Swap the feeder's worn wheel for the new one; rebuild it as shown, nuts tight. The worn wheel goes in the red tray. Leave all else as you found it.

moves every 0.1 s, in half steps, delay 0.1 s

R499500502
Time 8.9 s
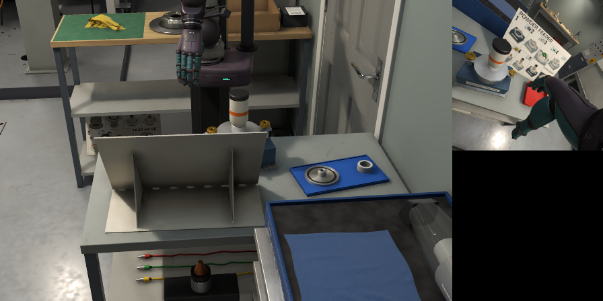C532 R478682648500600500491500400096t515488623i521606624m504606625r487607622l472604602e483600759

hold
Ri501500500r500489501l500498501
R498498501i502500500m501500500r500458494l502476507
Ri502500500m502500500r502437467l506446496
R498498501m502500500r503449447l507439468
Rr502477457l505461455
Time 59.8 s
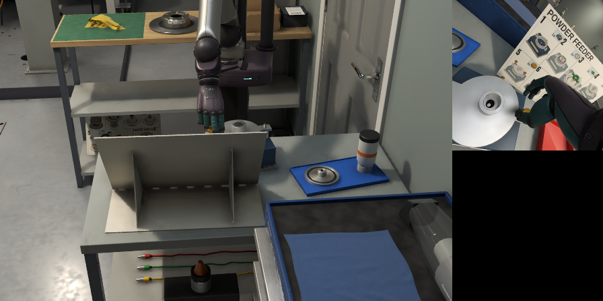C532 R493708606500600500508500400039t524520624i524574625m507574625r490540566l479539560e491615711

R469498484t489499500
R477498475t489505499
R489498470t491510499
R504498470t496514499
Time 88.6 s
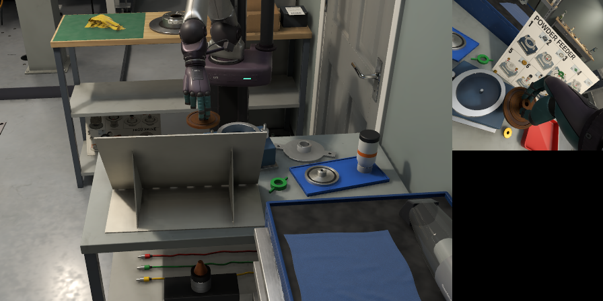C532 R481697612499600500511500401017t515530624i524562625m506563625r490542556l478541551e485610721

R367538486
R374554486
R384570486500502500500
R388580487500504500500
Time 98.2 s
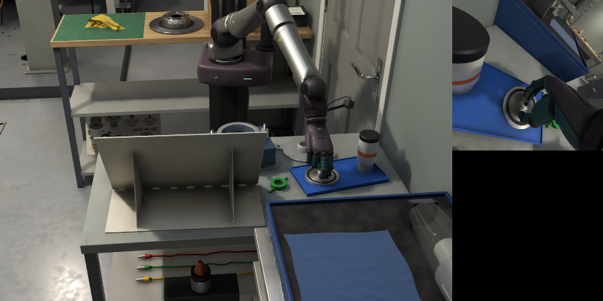C532 R570732588500600500508500400033t515523625i524570626m507571626r491540566l479539560e539643692

Ri500494500m500494500
Rt500505500i500494500m500494500
Rt500500499i500494500m500494500
Rt500502499i500499499m500498499
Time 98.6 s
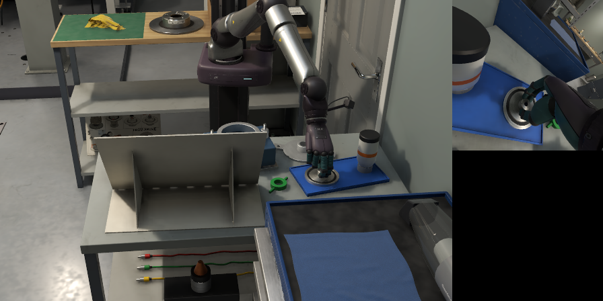C532 R571732588500600500508500400021t515528625i524564626m507564626r491540566l479539560e539643692

Rt501510497i499496498m499496497r500500499l500501499
Rt502519494i499494497m499494496r500500497l500500497
R498496501t502523493i498490497m499491496l501500497
R498486501r500500497l501500497
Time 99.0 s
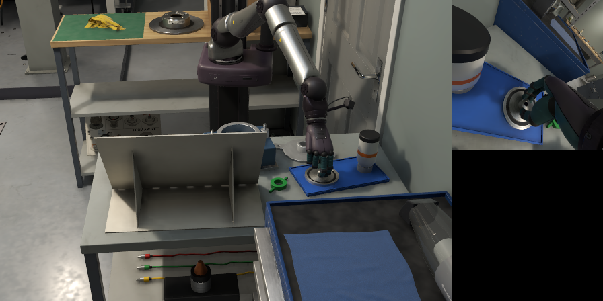C532 R571732589500600500508500400018t515529624i524563625m506562625r491540564l479539558e539643692

R495472503t502520494r500500497l501501497
R483448508
R467426516t501519494m500490496r499500497l500500498
R446406523r499500497l500500498
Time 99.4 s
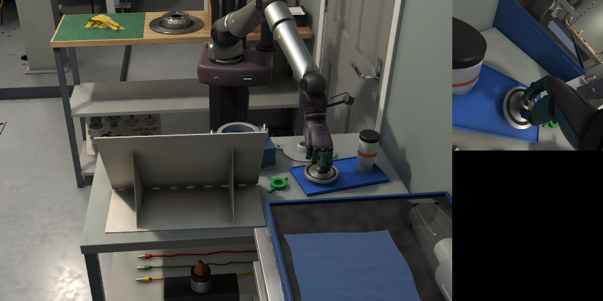C532 R569727589500600500508500400017t515530624i523563625m505562625r491540560l480540555e538641693

R430396529500502500500
R417396532r500501498l500501498
R408402536
R399412538
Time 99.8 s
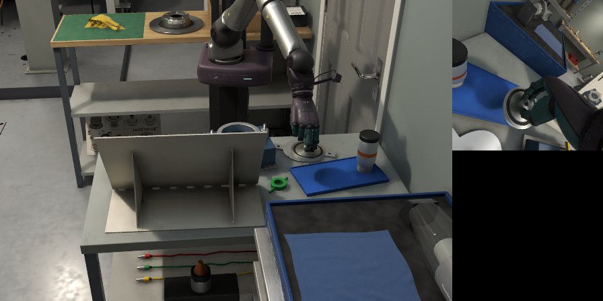C532 R558711593500600500508500400017t515530624i523563625m505562625r490540557l479540552e530629700

R394424542
R386442547r500502499l500501499
R381460554
R378482557
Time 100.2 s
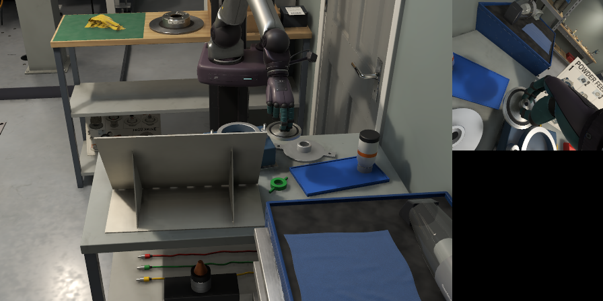C532 R540699600500600500508500400017t515530624i523563625m505562625r490542556l478541551e519617708

R379504559
R385524559
R395538555500498500500
R419536543
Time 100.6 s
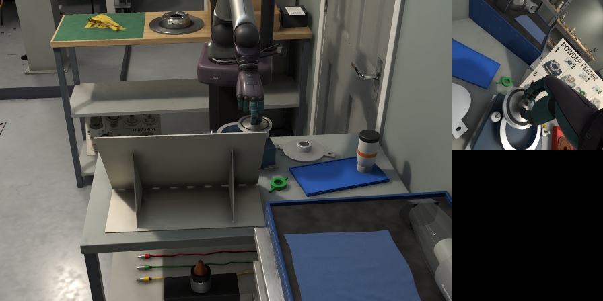C532 R520700610500600500508500400017t515530624i523563625m505562625r490542556l478542551e508611717

R442528530
R469514517
hold
hold
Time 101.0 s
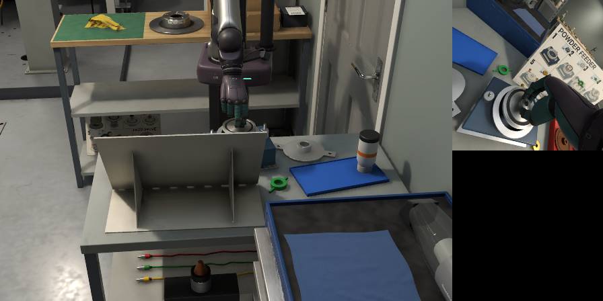C532 R510705615500600500509500400017t515530624i523563625m505562625r490542556l478542551e502609719

hold
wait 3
R497506503501500498500
R497514503499500498500
R497522503
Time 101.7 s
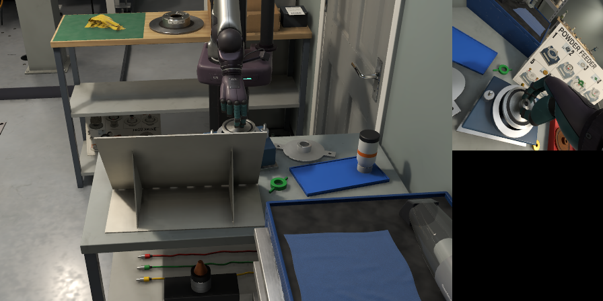C532 R510705615500600500509500400017t515530624i523563625m505562625r490542556l478542551e502609719

R499522504
R499522504
R499522502
R499522502
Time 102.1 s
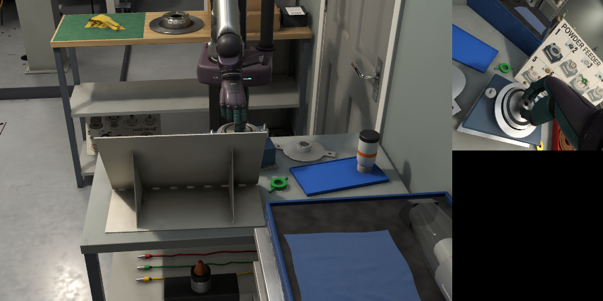C532 R510709615501600499509499400017t515530624i523563625m505562625r490542556l478542551e501610717

R499522502
R499520504
R497518503t500519493i499489496m501491496
hold
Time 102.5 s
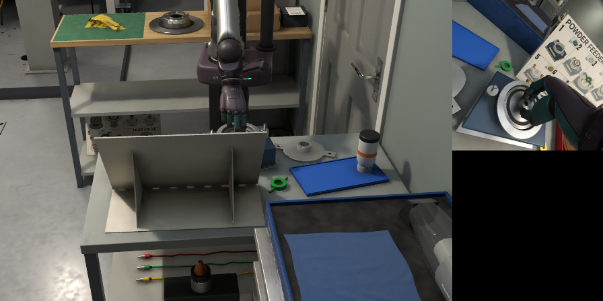C532 R510714615501600499509499400017t515530624i523563625m505562625r490542556l478542551e501611715

R498504501
hold
hold
Rt501510498i499495499m499495499
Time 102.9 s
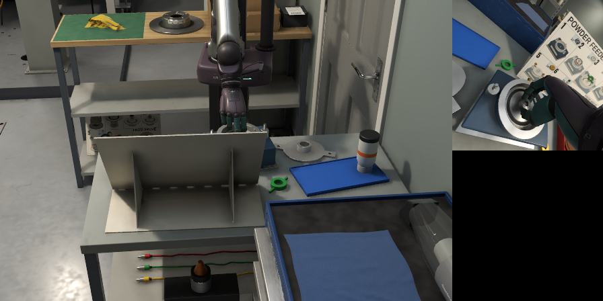C532 R510715615501600499509499400017t513530623i524562625m507563625r490542556l478542551e501612714

Rt501500500i500500501m500499500
Rt500498500i500502500m500502500
Rt500496499i500504499m500504499
Rt500490500i500511499m500511499r500499502l500499501
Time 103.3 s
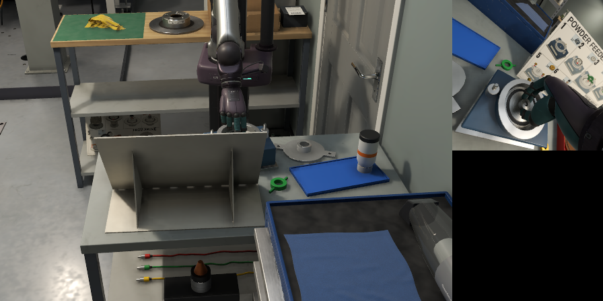C532 R510715615501600499509499400020t513528624i525563626m507564626r490542556l478542551e501612714

R499500502t501485501i499517500m500516500r500497503l501497503
R499500502t502489501i499513501m500512501r500499506l501498505
Ri499506500m500506500r500499504
Rr500500503l500500502
